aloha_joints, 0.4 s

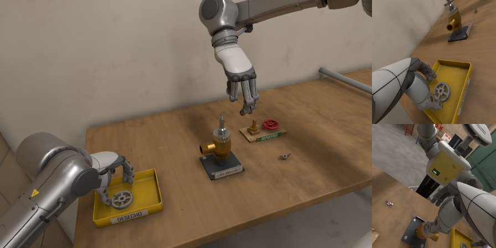R joints 127 31 -124 69 -13 102 40, 525 -4 217, 0 -1 -100, -100 2 0, 55, tips 13 15 134, 25 86 135, 6 86 135, -11 43 71. L joints 14 79 -1 135 84 -69 12, 501 349 50, 0 -1 -100, -78 63 0, 62, tips 12 -12 134, 26 -90 136, 7 -90 135, -11 -44 69. Torso joints 547. Base. Camera 57 262 510, 81 -20 -55, -29 -96 -7
[0.244, 1.378, -0.022, 2.352, 1.462, -1.210, 0.211, 0.59, 0.012, -0.012, 0.134, 0.026, -0.090, 0.136, 0.007, -0.090, 0.135, -0.011, -0.044, 0.069, 2.210, 0.545, -2.160, 1.208, -0.220, 1.777, 0.690, 0.53, 0.013, 0.015, 0.134, 0.025, 0.086, 0.135, 0.006, 0.086, 0.135, -0.011, 0.043, 0.071, 0.547, 0.000, 0.000, 0.000]

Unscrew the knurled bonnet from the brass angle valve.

[0.469, 1.447, -0.020, 2.331, 1.632, -1.309, 0.290, 0.30, 0.015, -0.028, 0.134, 0.026, -0.073, 0.136, 0.007, -0.073, 0.135, -0.011, -0.043, 0.071, 2.210, 0.644, -2.183, 1.402, -0.006, 1.270, 1.285, 0.53, 0.013, 0.015, 0.134, 0.025, 0.086, 0.135, 0.006, 0.086, 0.135, -0.011, 0.043, 0.071, 0.546, 0.000, 0.000, 0.000]
